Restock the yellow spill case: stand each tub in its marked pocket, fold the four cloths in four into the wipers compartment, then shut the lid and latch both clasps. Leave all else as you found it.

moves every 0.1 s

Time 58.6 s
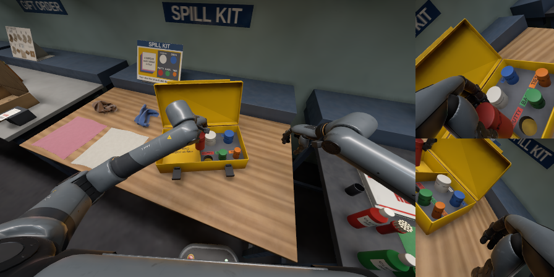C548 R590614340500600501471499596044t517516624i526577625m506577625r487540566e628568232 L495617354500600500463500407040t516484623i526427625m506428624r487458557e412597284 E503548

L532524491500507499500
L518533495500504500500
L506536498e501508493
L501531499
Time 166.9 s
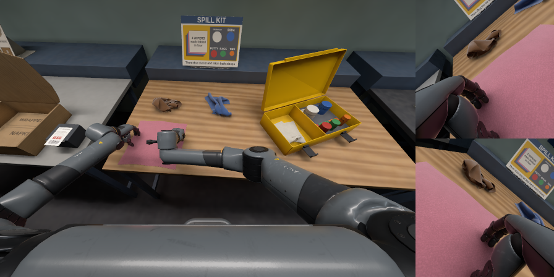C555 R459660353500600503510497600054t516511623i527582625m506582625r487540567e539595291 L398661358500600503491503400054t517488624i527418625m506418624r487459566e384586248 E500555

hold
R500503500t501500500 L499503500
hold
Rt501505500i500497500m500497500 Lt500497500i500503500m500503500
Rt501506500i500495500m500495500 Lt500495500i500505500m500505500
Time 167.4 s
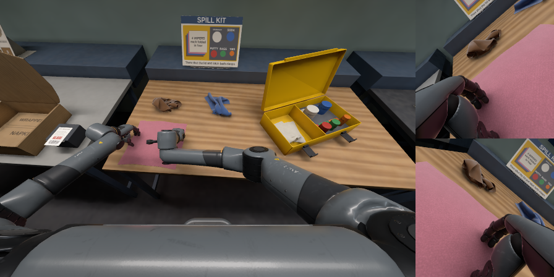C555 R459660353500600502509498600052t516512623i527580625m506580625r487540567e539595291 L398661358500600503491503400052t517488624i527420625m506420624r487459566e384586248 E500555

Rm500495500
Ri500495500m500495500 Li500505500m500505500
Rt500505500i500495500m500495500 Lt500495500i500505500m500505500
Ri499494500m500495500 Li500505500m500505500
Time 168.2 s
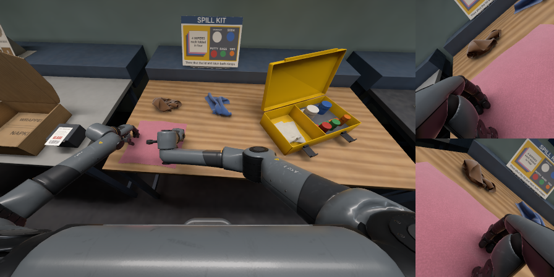C555 R459660353500600502509498600032t516518624i525566625m506567625r487540567e539595291 L398661358500600503491503400032t516481624i525432625m506433624r487459566e384586248 E500555

Rt500505500i499494500m500495500 Lt500494500i499506500m500505500
Rt500505500i499494500m500495500 Lt500493499i499506500m500505500
Rt500506500i499494500m500495500 Lt500493499i499506499m500505500
Rt500506500i499493500m500495500 Lt500494500i499506500m500505500
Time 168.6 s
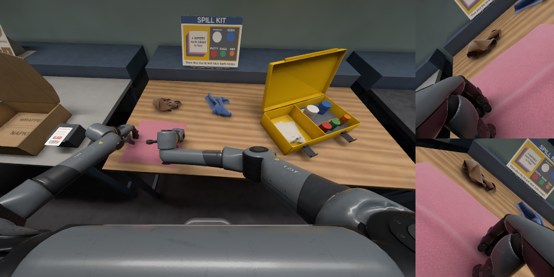C555 R459660353500600502509498600022t516522624i525558625m506561625r487540567e539595291 L398661358500600503491503400018t516474623i525440624m506439624r487459566e384586248 E500555

Rt500507500i499493500m500495500 Lt500495500i500505500m500505500
Rt500507500i499493500m500495500 Lt500495500i500505500m500505500
Rt500507500i499493499m500495500 Lt501494500i499506500m500505500
Rt501507500i500494499m500495500 Lt500494500i499505500m500505500
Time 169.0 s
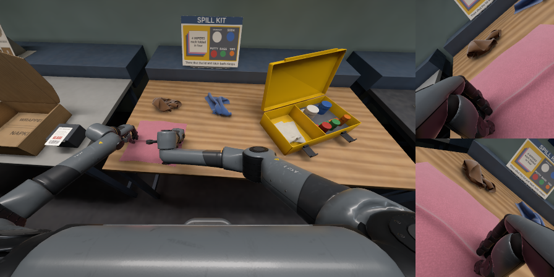C555 R459660353500600502509498600008t516528624i524550625m506555625r487540567e539595291 L398661358500600503491503400007t517469624i524446625m506445625r487459566e384586248 E500555

Rt501507500m500494500 Lt500494500i499506499m500505500
Rt500508500m500494500 Lt500493500i500506499m500505500
Rt500508500m500495500 Lt500493500m500505500
Rt500504499i500501500m500498499 Lt500492499
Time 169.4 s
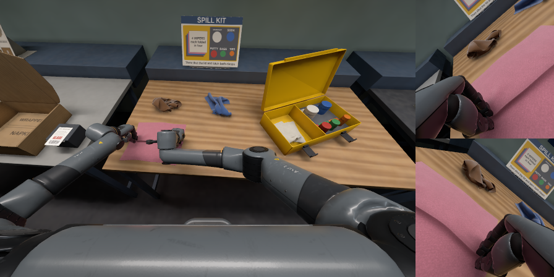C555 R459660353500600503509497600000t517533625i524549624m506550626r487540567e539595291 L398661358500600503491503400000t516465625i524449625m506450625r487459566e384586248 E500555

Rt501509498i500497499m500495498r500500499 Lt501492498m500503499
Rt501513496i499494498m500493497r500500497 Lt501488496i499507497m500505497r500500498
Rt501514496m500493497 Lt501486495i499508497m500506496r500500497
Rr500500497 Lt501486496m500506497r500500497
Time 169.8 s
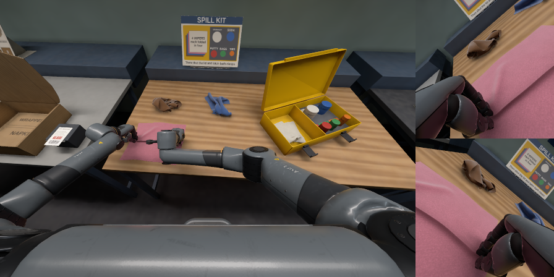C555 R459660353500600503509497600000t516533625i524549624m506549625r487540564e539595291 L398661358500600503491503400000t516465624i524449625m506451625r487459564e384586248 E500555

Ri499494498r500500497 Lr500500497
Rr500500497 Lr500500497
Rr500500497 Lr500500497
Rr500500497 Lr500500497
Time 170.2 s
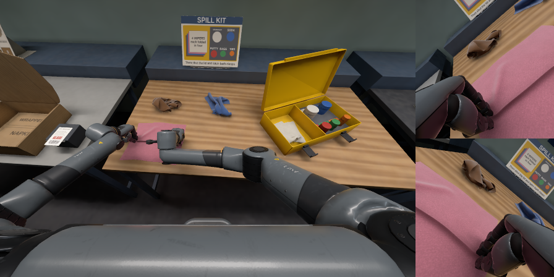C555 R459660353500600503509497600000t516533625i524549624m506549625r487540560e539595291 L398661358500600503491503400000t516464625i524449625m506451625r487459561e384586248 E500555

hold
Rr500501498 Lr500499498
Lr500499498
Rr500501499
Rr500501499 Lr500499499
Rr500501499
Rr500501499 Lr500499499
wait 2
R501501501t502519494i499492497m500491495 L499500500t502482494i499510496m500508496
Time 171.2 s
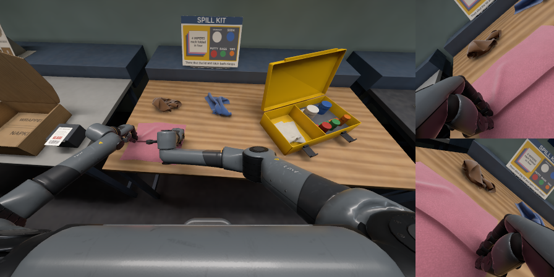C555 R459660353500600503509497600000t516533625i524549624m506549625r486543556e539595291 L398661358500600503491503400000t516464625i524449625m506451625r486457556e384586248 E500555

R501497501t502522493i499490496m500490495 L499497500t502479493i499512496m500509495
R501494500 L500494500t502479492
R501491500m500491495 L500491500
R501490500 L500489499t503478492m500509495
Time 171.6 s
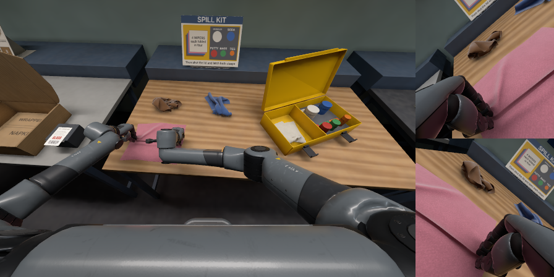C555 R459658352500600502510498600000t517533625i524549625m506548625r486543556e540595291 L398659357500600503491503400000t516464625i524450625m506452625r486457556e384585247 E500555

R501490500 L500490500
R501491500 L500490500
R500490500 L500489500
R500488500 L499487500
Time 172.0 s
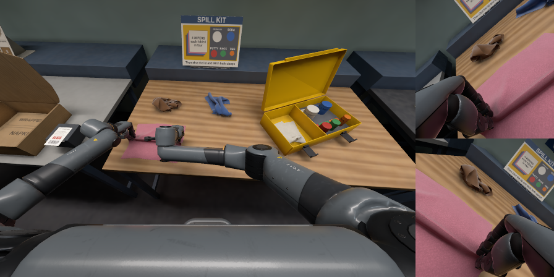C555 R459654352500600503510497600000t517533625i524549625m506548625r486543556e541594292 L398655358500600503491503400000t516464624i524450625m506452625r486457556e382583247 E500555

R500485500 L500485500
R500484500 L500484500
R501485500 L500486500
R501487500e503494505 L500487500
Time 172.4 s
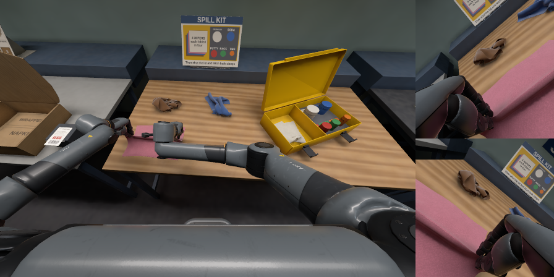C555 R459647352500600503510497600000t517533625i524549625m506548625r486543556e542593293 L398648358500600503491503400000t516464624i524450625m506452625r486457556e380580246 E500555

R500490500 L500489500
R500494500
L500499499
hold
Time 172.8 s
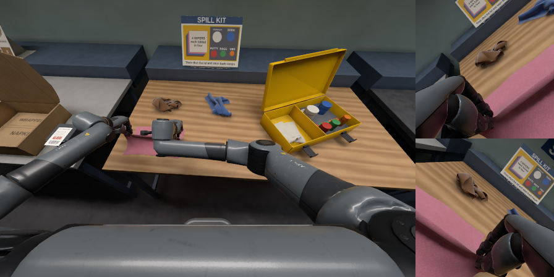C555 R459644352500600503510497600000t517533625i524549625m506548625r486543556e543592294 L398645358500600503491503400000t516464624i524450625m506452625r486457556e380578246 E500555

hold
R500496500 L500495500
R500491500 L500490500
R501485500 L500485500500501500500
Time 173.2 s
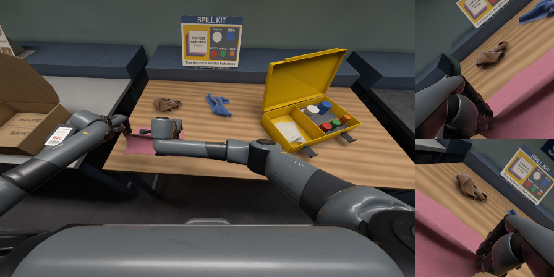C555 R459641352500600503509497600000t517533625i524549625m506548625r486543556e543592295 L398642358500600503491503400000t516464624i524450625m506452625r486457556e379577246 E500555

R501480500 L500480500499501500500
R500474500499500500500 L500474500
R501471500 L500471500
R501469500499500500500 L500470500499500500500
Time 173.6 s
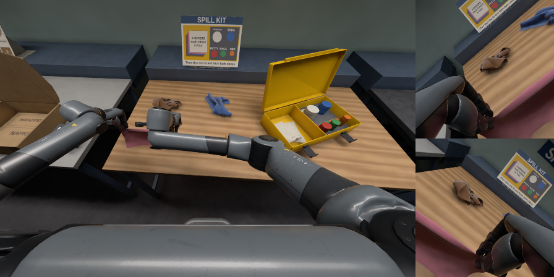C555 R459630352500600502509498600000t516533625i524549625m506548625r486543556e544589296 L398631358500600502491502400000t516464624i524450625m506452625r486457556e377571245 E500555

R501468500e501489508 L501468500
R502469500499500500500 L502468500
R505470500499501500500 L505469501499501500500
R512473499499502500500e511486510 L513473503499503500500
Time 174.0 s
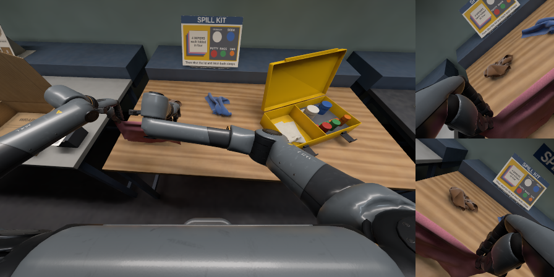C555 R460618352500600501510499600000t516533625i524549625m506548625r486543556e544585299 L399619358500600501491501400000t516464624i524450625m506452625r486457556e375564246 E500555

R521479498500503500500e521481514 L521478505499504500500
R527487498500504500500e527485511 L528487507499504500500
R530494497499505500500e526494505 L532494508500504500500
R531498497499505499500 L532497508500505500500
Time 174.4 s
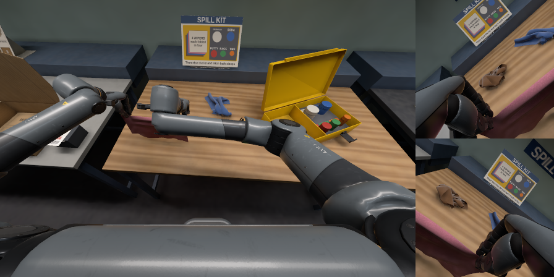C555 R472612351499600500517500599000t516533625i524549625m506548625r486543556e555580303 L412613361500600500484500401000t516464624i524450625m506452625r486457556e376565251 E500555

R531499497499505499500 L532498508500505500500
R530498497500505500500 L532499508500505500500
R531499497500505500500 L533499507500505500500
R531499497499505499500 L533498507500505500500
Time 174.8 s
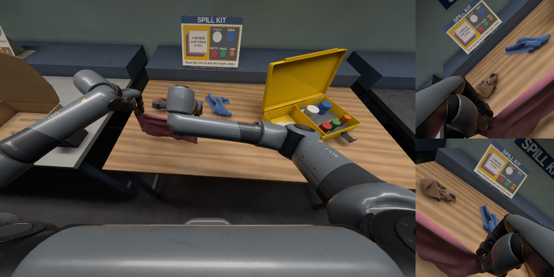C555 R484611350499600501523500597000t516533625i524549625m506548625r486543556e565583301 L424612364500600500477500403000t516464624i524450625m506452625r486457556e380570259 E500555

R531499497499505499500 L533498508501505500500
R530499497500505500500e523501494 L533499508501505500500
R530499497500505500500 L533499507500506500500
R530499498500505500500 L533499507500505500500
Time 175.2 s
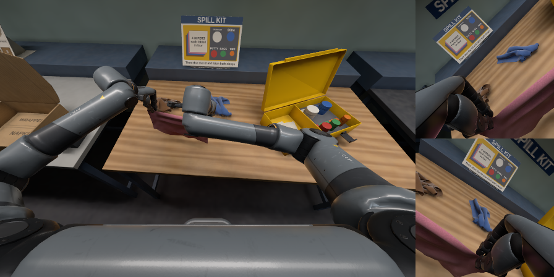C555 R499611349499600500531500595000t516533625i524549625m506548625r486543556e575584298 L440612368500600500468500405000t516464624i524450625m506452625r486457556e385574267 E500555

R530499497500505499500 L533499508500505500500
R530498497500505499500 L533499508500505500500
R530499497500505500500 L533498507500505500500
R530499497499505500500 L533498507500505500500
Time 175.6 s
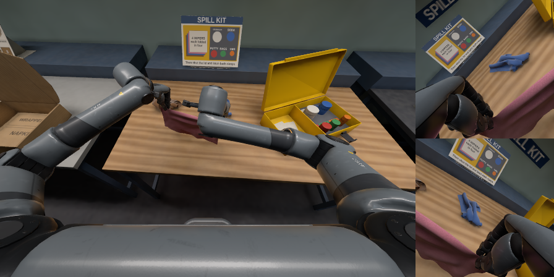C555 R512610348499600501538500592000t516534625i524549625m506548625r486543556e585585294 L455611371500600499462499408000t516464624i524450625m506452625r486457556e392577276 E500555

R529499498499506499500e520497491 L533499508501505500500
R529500498500506499500 L534499508501505500500
R529500498500505500500 L534500509500506500500
R529501498500505500500 L534500509500506500500
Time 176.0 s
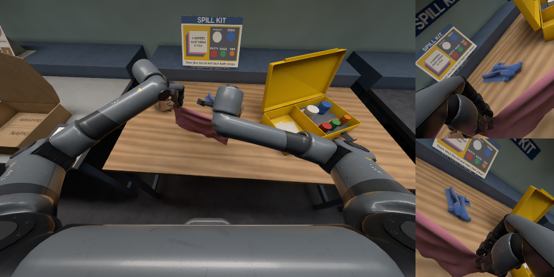C555 R523610347500600500545500589000t516534625i524549625m506548625r486543556e593585289 L468611375500600500455500411000t516464624i524450625m506452625r486457556e400579285 E500555

R529501499500506500500 L534501509500506500500
R529502499500506499500 L534502510500506499500
R528503500500506499500 L534503511500506499500
R527504500500507500500e516496488 L534504512501506500500
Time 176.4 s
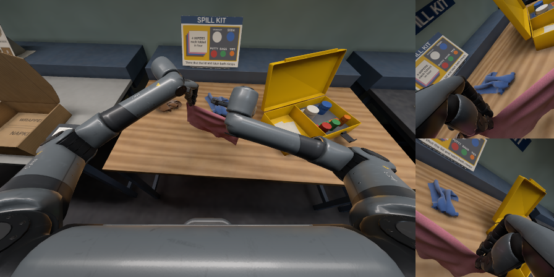C555 R535611347500600500553500585000t516534625i524549625m506548625r486543556e601585283 L483612379500600499447499415000t516464624i524450625m506452625r486457556e410579293 E500555

R526504500500507500500 L534504512501506500500
R527505500499506500500 L535504512500507500500
R526505501500506500500 L535504512500507500500
R526505501500507499500 L534505512501507500500
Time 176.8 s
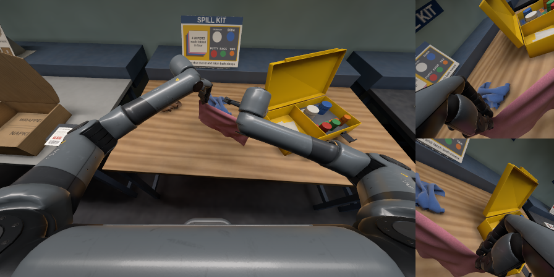C555 R548614347500600500562500579000t517534625i524549625m506548625r486543556e607583277 L500614385499600499438499421000t516464624i524450625m506452625r486457556e423578300 E500555

R525504501500507499500 L532505512501506499500
R521504501500505500500 L528504510500505499500
R517503501500504500500 L524503508501504500500
R512502501500503500500 L517502506501503500500
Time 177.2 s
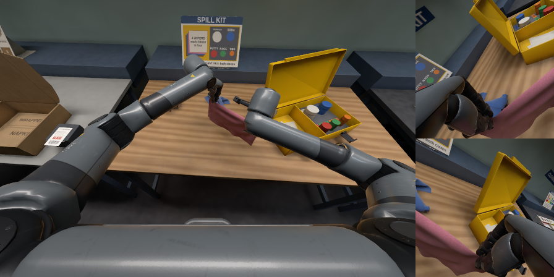C555 R557615348500600500568500574000t517534625i524549625m506548625r486543556e610583273 L511616389499600500433500426000t516464624i524450625m506452625r486457556e435576304 E500555

R508502500500503500500 L511501504500502500500
R504500500 L505500502
L501500500501501499500
hold
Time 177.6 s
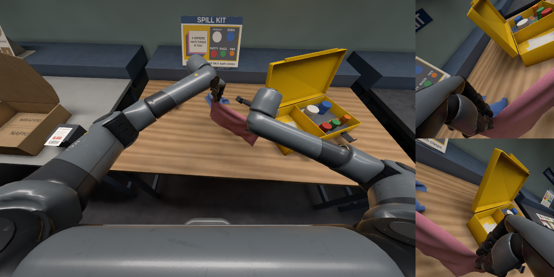C555 R558615348500600500569500572000t517534625i524549625m506548625r486543556e611583272 L513617390500600500431500427000t516464624i524450625m506452625r486457556e438575305 E500555

L499500500500500500500
hold
hold
hold
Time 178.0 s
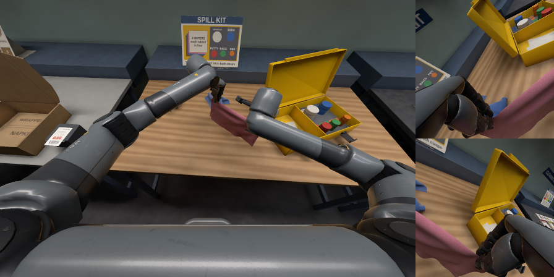C555 R558615348500600500569500572000t517534625i524549625m506548625r486543556e611583272 L513617390500600500431500427000t516464624i524450625m506452625r486457556e438575305 E500555

hold
hold
hold
R498503497 L498503498e495499500
R496507495 L496506496
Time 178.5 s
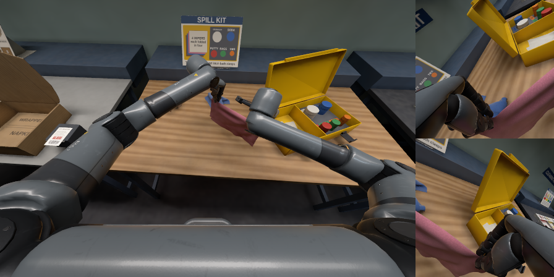C555 R558616348500600500569500572000t517534625i524549625m506548625r486543556e611583272 L513617390500600500431500427000t516464624i524450625m506452625r486457556e437575305 E500555

R494510492e500502498 L492509493i499511496
R492513490 L490513491
R490515488 L489516490501500499500
R489517487501500499500 L488517490
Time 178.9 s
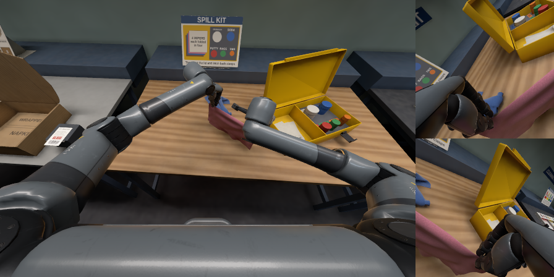C555 R555620344500600500569500572000t517534625i524549625m506548625r486543556e610585271 L510621387500600500431500427000t516464624i524450625m506452625r486457556e432579302 E500555

R489518487502500498500 L487518489502500499500
R489518487502500497500 L487517489503500498500
R489517487502500497500 L487517488502500498500
R489517487503500498500 L487517488502500497500
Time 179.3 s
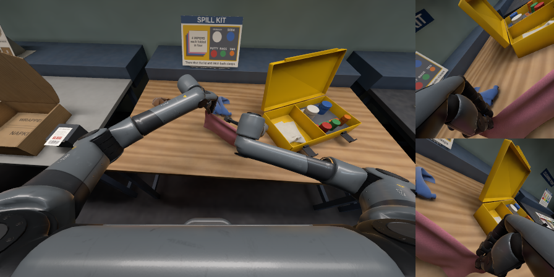C555 R550629338504600504569495572000t517534625i524549625m506548625r486543556e608589270 L505630381503600504431505427000t516464624i524450625m506452625r486457556e425585297 E500555

R489518487503500498500 L487518488503500497500
R489518487502500497500 L487518488503500498500
R489518487502500497500e493507500 L487517489503500498500
R488518487503500498500 L488517489503500498500
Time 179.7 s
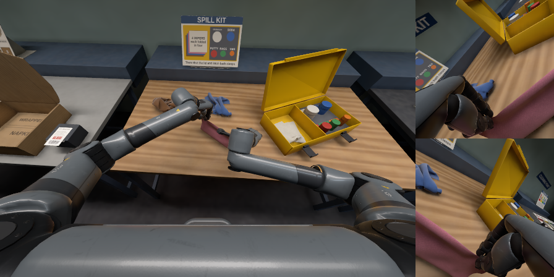C555 R545635334507600507569490572000t517534625i524549625m506548625r486543556e605593269 L500636376507600507432510428000t516464624i524450625m506452625r486457556e418590290 E500555

R489518487503500498500 L487518489503500498500
R489518486502500497500 L487518488502500497500
R489518487502500497500 L487517488502500497500
R489518487502500498500 L487518489503500498500
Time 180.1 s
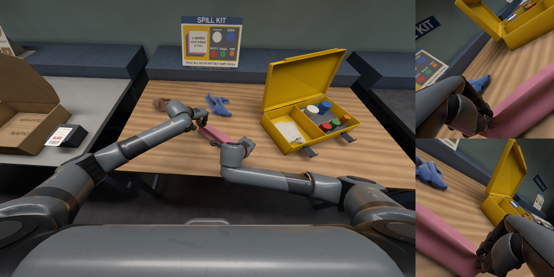C555 R540644328511599512568484572000t517534625i524549625m506548625r486543556e601598268 L495645370511599511432516428000t516464624i524450625m506452625r486457556e412595282 E500555

R489518487502500498500 L487518489503500498500
R489518487503500497500 L487518489503500498500
R489518487503500497500e489509501 L487517489503500498500
R489518487502500497500 L487517489503500497500
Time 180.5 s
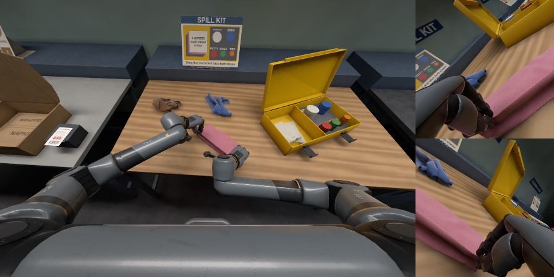C555 R535651323514598515567479571000t517534625i524549625m506548625r486543556e596602268 L490652366514598515433520429000t516464624i524450625m506452625r486457556e408599274 E500555

R490516488502500498500 L488516491503500498500
R491515489502500498500 L490514492502500498500
R494511492 L492511494502500499500
R497508494501500499500 L494508496501500499500
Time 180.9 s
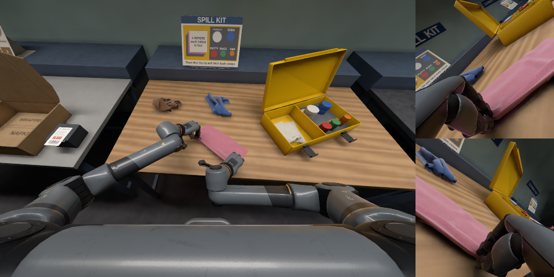C555 R531657319517597519567475570000t517534625i524549625m506548625r486543556e592606267 L486658361517597518433525430000t516464624i524450625m506452625r486457556e406601268 E500555

R499505497 L496505499
R500502499
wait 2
Rt502519494i499493497m500495496r500500501 L498500501t502482494i499508497m500505496r500500501
R501499500t501503498i501511503m500510500r500499504 L498499501t501498498i501490502m500490500r500501505
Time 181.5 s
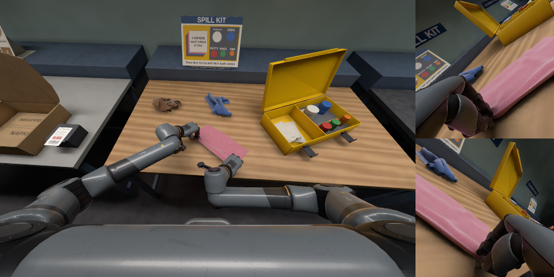C555 R530659318517597519567474570000t517534625i524549625m506548625r486543556e591606266 L485659360518597518433526430000t516464624i524450625m506452625r486457556e405601267 E500555

R501498500t500485499i502523502m500527500r500497507 Lt501517499i502476501m500472501
R502498500t500479499i503530500m500530500r500499506 L499499502t500524499i503473500m500471500r500502507
R501498501t500479500r500500506 L501498501t500522500i502479498m500478499r500502507
R500498501i501512498m500510499r500500504 L501498500t500511500i501488498m500491499r500501505
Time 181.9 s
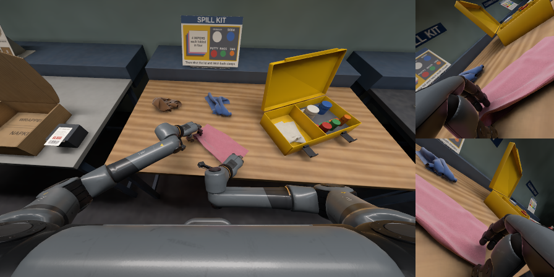C555 R531658318517597519566474570045t517516624i526577625m506578625r487541564e591606266 L485659361518597518433526430045t517484623i526424626m506422625r487460565e405601267 E500555

R500498500t500496500m500503500 L500498500
R500497500t500499500 L500498500t500501500
R500494500 L500498500
R500489500 L500498500
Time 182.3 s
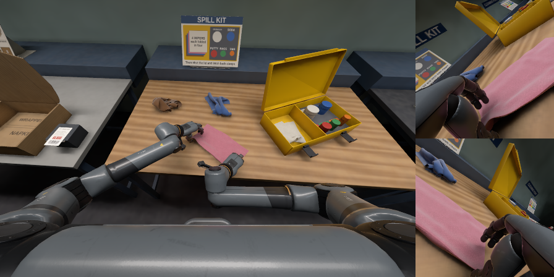C555 R531656318517597519567474570052t517512624i527581625m506581625r487540567e592606267 L485658361518597519433526430052t517488623i527419624m506419624r487460567e405601267 E500555

R499482500e499503494 L500496500
R500476500e494514477 L500493500
R503471500499499500500e495516471 L500488499
R507470500499497500500e500509477 L500484499
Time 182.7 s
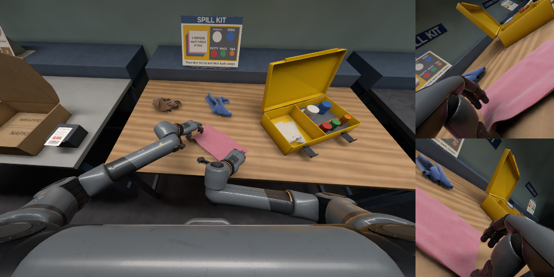C555 R531646318517597518566475571052t517512624i527581625m506581625r487540567e590610259 L485655361518597518433526430052t517488623i527419624m506419624r487460567e404600268 E500555

R512474501498493500500e512498486 L500479500
R518480502498490500500 L499476500500499500500
R520484503497489501500 L498474498500498501500
R520487503497489501500 L496475496498496501500
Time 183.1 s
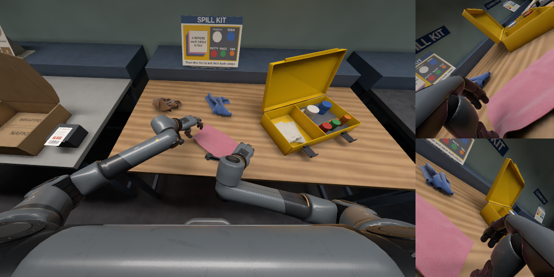C555 R537637318514598517556478580052t517512624i527581625m506581625r487540567e599606254 L484645360517597519434525429052t517488623i527419624m506419624r487460567e401597268 E500555

R520488502497490501500 L493478494497494501500
R520488502497490501500 L490481492497493502500
R519488502497489501500 L489485491497492502500
R519487503497489501500e529468490 L490487491496491502500
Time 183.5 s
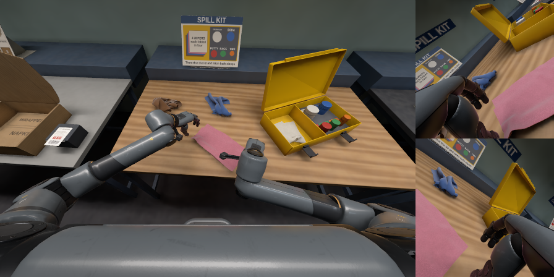C555 R546632320510599514543483589052t517512624i527581625m506581625r487540567e611596250 L481637357513598516442521422052t517488623i527419624m506419624r487460567e398596265 E500555

R519488503497489501500e526469486 L490487491496492502500
R518487503497488502500e511491468 L489487491496492502500
R516487502497488502500e482531444 L489487492496492503500
R517487502497489501500e451559434 L490487491496492503500
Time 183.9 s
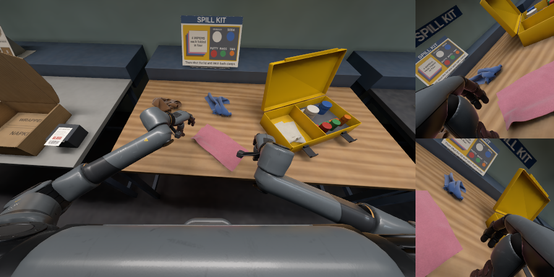C555 R553626321505599510526489596052t517512624i527581625m506581625r487540567e615595235 L476632353508599511451514414052t517488623i527419624m506419624r487460567e396595263 E500555

R521488502497490500500e426563442 L490487491497492502500
R522489503498491500500e412554461 L489489492497492502500
R521490503498491500500e406542482 L489489493496492502500
R520490503497490500500e415529505 L490488493496492502500
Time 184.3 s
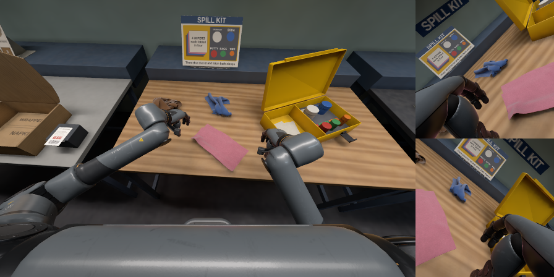C555 R561622322502600508514492599052t517512624i527581625m506581625r487540567e580617218 L472627350505600508461509409052t517488623i527419624m506419624r487460567e395594262 E500555

R519489502496490500500e440517520 L491487492496492502500
R519489502496489500500e474508525 L491488491496492502500
R517489502497489500500e506501521 L492489492497493502500e495493501
R516490503497491501500e524497515 L493491494497495502500
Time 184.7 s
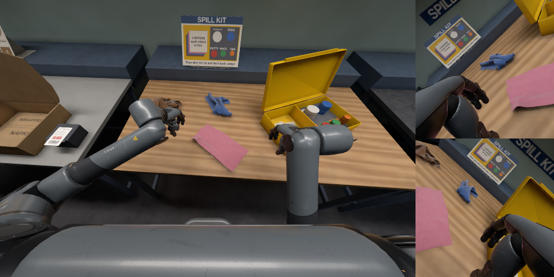C555 R570617322501600503498497600052t517512624i527581625m506581625r487540567e567622226 L468622346502600503472503404052t517488623i527419624m506419624r487460567e393592262 E500555

R512492502498494501500e522497511 L495493496498496501500
R508494501499496501500 L496495497499497501500
R504496500499497500500 L497498498
hold
